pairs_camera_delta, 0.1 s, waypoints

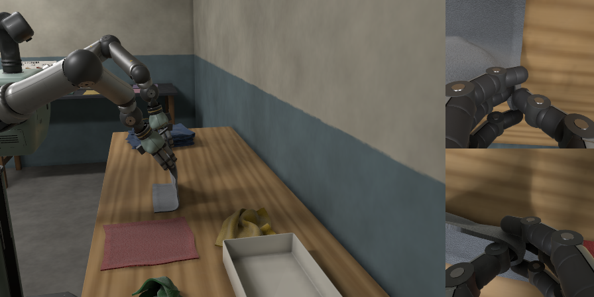R -196 56 1534, 51 72 48, 45 26 -86, 0, tips 0 -8 145, 23 -7 143, 0 9 149, -23 -4 143. L -238 -13 1750, 25 91 33, -20 -28 94, 0, tips 0 2 141, 23 -2 143, 0 -16 148, -23 -2 144. Base. Camera 674, 0 -96 -29

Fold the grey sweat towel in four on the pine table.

R: position x=+36 y=+21 z=+13 rotation rx=+0.6 ry=-1.2 rz=-1.4 thumb thumb_x=+0 thumb_y=+17 thumb_z=-9 index index_x=+0 index_y=+0 index_z=+0 middle middle_x=+0 middle_y=-15 middle_z=-6 ring ring_x=+0 ring_y=-1 ring_z=-1 | L: position x=+35 y=+21 z=+17 rotation rx=-1.3 ry=-4.3 rz=-1.7 grip=-1 thumb thumb_x=+0 thumb_y=-6 thumb_z=-3 index index_x=+0 index_y=-1 index_z=+0 middle middle_x=+0 middle_y=+13 middle_z=-5 ring ring_x=+0 ring_y=+0 ring_z=+0 | base forward=+0 left=+0 turn_left=+0.0
